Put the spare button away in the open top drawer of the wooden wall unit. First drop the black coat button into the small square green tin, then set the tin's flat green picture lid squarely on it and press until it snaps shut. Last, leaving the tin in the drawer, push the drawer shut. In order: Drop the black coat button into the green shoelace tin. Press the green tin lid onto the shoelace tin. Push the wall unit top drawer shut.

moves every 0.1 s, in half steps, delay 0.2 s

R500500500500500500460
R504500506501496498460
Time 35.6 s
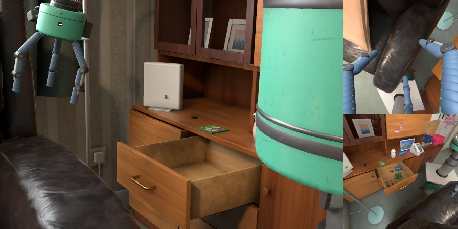C514 R430551503476597502483494598128e494366466

R510500519504492495460
R519502538506484491500
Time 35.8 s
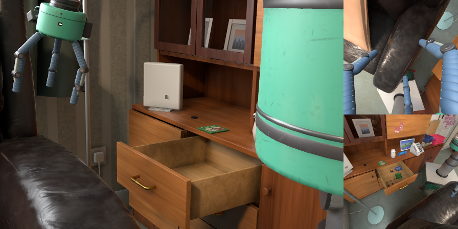C514 R430552503476597502483494598128e494366466

R528504554510476487460
R534506565511470483460
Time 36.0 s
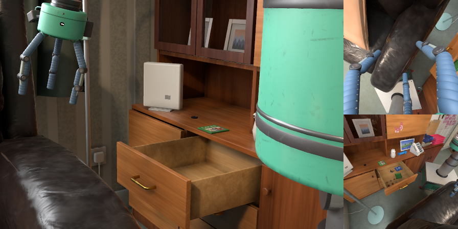C514 R431552505478597502479493597101e494366467

R537506570512468481460
R538504573512466481460
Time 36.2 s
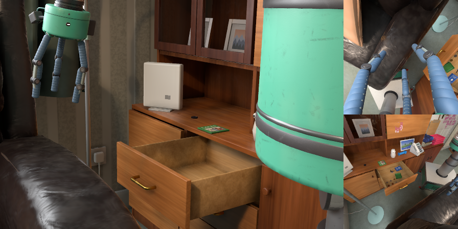C514 R435552513484599504466491594088e493366473

R539504576514466482466
R540504574514466482500
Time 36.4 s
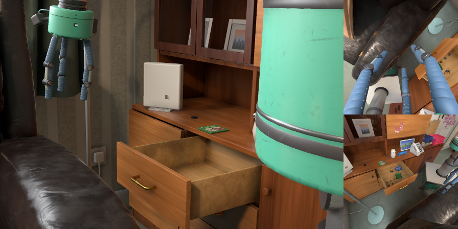C514 R439553520489599506455490588057e493367476

R540506574514466480500
R536504577514466480500
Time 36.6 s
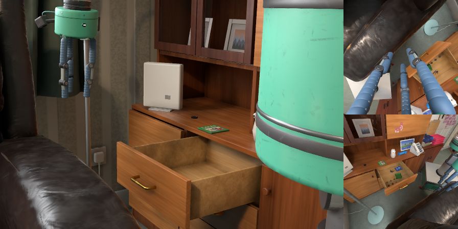C514 R442553526493599508446489584048e494368477

R537504575514466482500
R537504575514466482500
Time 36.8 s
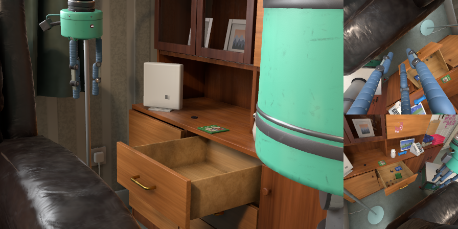C514 R446554533499599512436490576046e494370480

R539502576514466482500
R537502575516466481500
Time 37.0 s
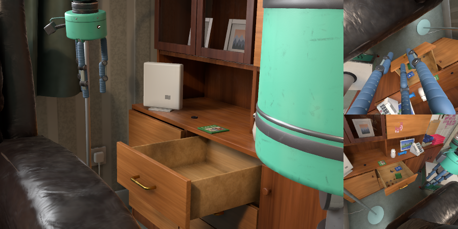C514 R450555541503599516426491567046e495372483

R539504576516466481500
R537504575514466482500
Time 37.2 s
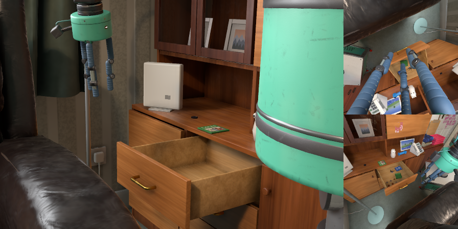C514 R455555550508597522417494555046e496374486

R535504574514466482500
R537504575514466480500
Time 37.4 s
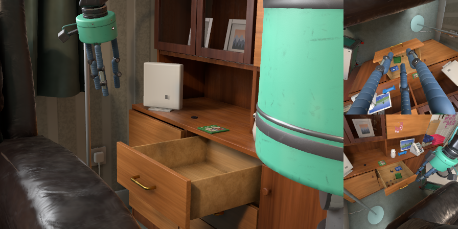C514 R459555558511595528410497544046e497376488

R539502576514464480500
R537502579514464482500
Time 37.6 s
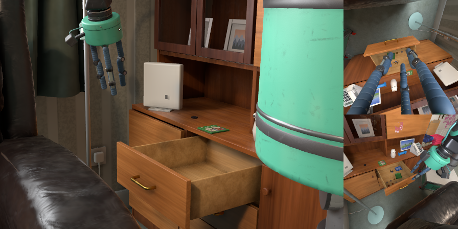C514 R463556565514593533406502533046e498379490

R540504583514466482500
R544506590514466482500
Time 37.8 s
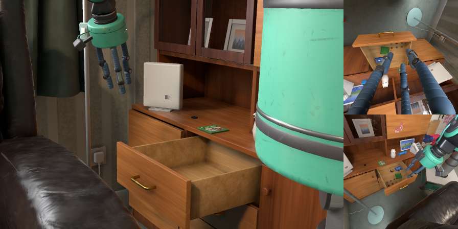C514 R466556571515592537403506524046e499380492

R547508598513466484500
R551510604512468485500
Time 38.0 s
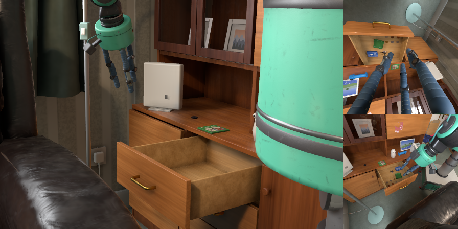C514 R470557580516589543401511512046e501382494

R552510607511470487500
R553512605509472488500
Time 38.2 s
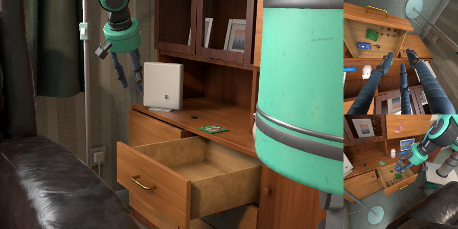C514 R475558590515586548401517501046e504386498

R552510607506476490500
R550510608506480491500
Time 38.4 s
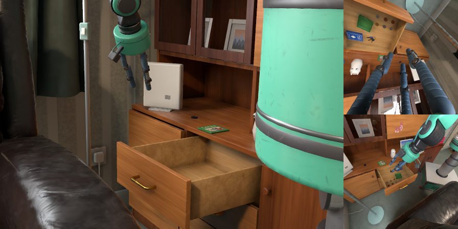C514 R480559601514584552403521492046e508389502

R552512609503484493500
R553514605501486496500
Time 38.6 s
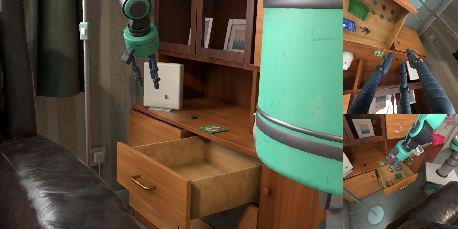C514 R487560615512583555405526483046e515395510

R552514607501488498500
R553514605501490498500
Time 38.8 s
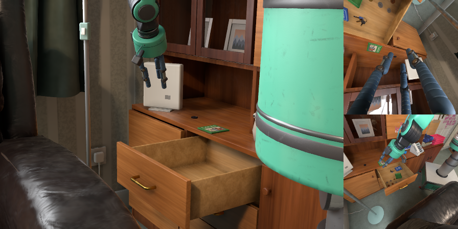C514 R491562623512583555406527479046e517397513

R552514607498492499500
R552516607497496501500
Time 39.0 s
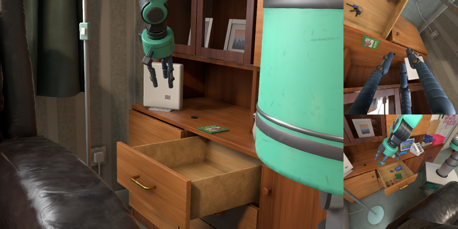C514 R497563633510583555407528475046e521401518

R552516607497496501500
R551516606496496500500
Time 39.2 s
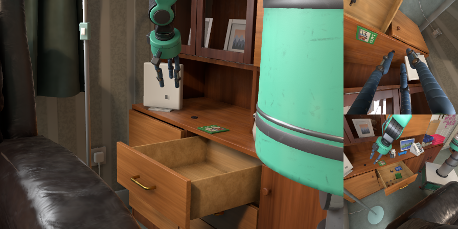C514 R503565647509584554408528473046e528408527

R551514606495496502500
R549516603
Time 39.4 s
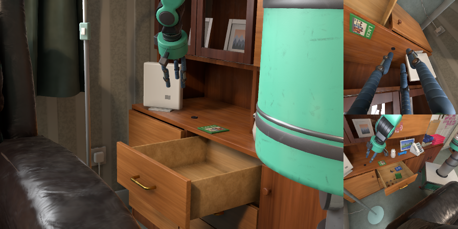C514 R507567655509584553408527471046e530411530

R550516597497498501500
R539510580
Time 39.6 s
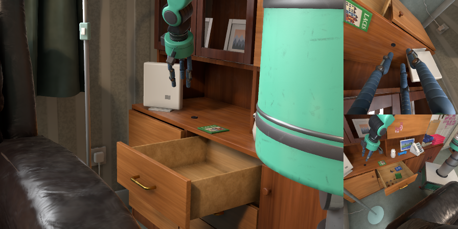C514 R513568665507586551408526470046e534418535

R530508559499498502500
R515504532
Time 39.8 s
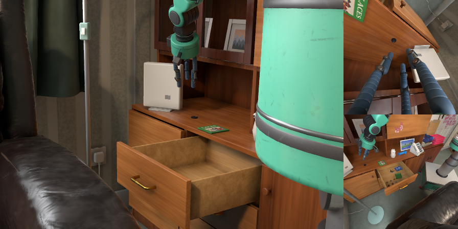C514 R519570677507587549409525469046e540432539

R507500516
hold
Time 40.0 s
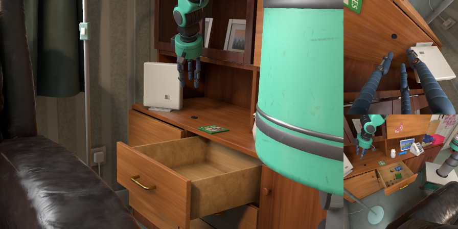C514 R521571680506587549409525468046e542437540

hold
hold
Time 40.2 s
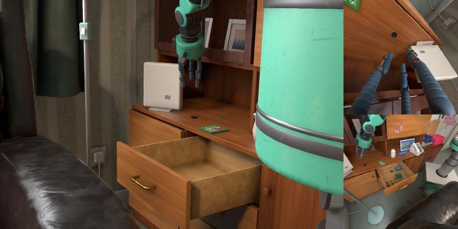C514 R521571681506587549409525468046e542438540

R500504500
R500514500e500516500
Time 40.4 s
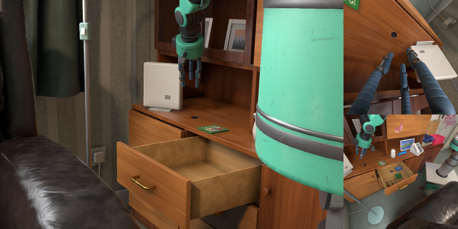C514 R521571681506587550409525468046e542437540

R500532500e498532499
R501548498e500546500
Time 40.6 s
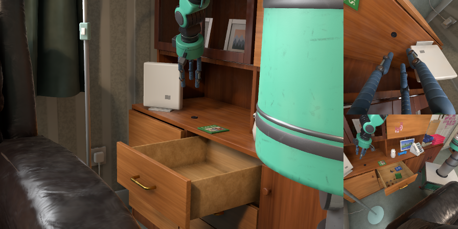C514 R521571681506587550409525468046e542438540

R499546502e500548500
R501548498e500548500
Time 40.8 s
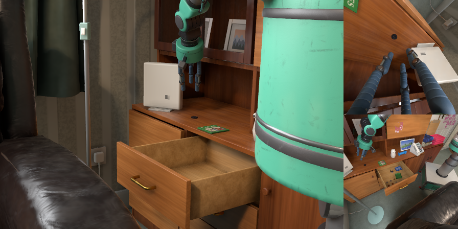C514 R521576681506587549409525468046e542441540

R500542500e498540499
R499528502e500530500
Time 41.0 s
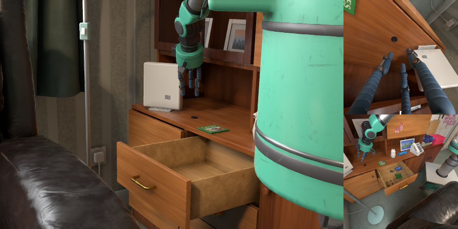C514 R521581681506587550409525468046e542446540

R500516500e500518500
R501520498e500518500
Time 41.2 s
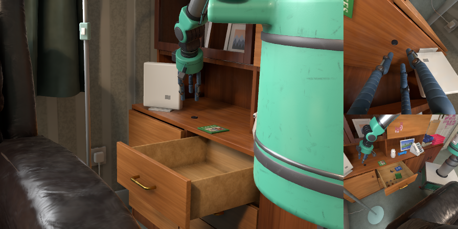C514 R521585681506586550409525468046e542450540

R500512500e500514500
R500512500
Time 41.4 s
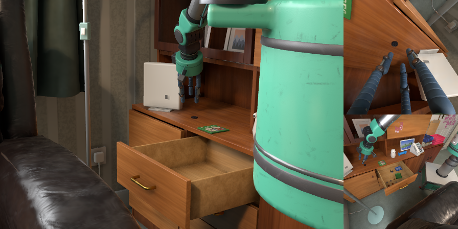C514 R521586681506587550409525468046e542453540

hold
hold
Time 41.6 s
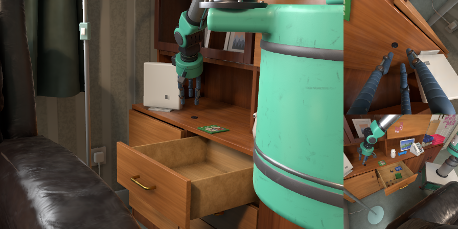C514 R521588681506587550409525468046e542454540

hold
hold
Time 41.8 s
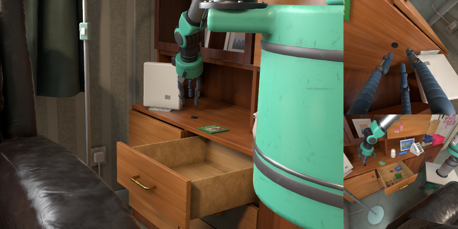C514 R521588681506587550409525468046e542455540

R500498500e500500500
R500500500
hold
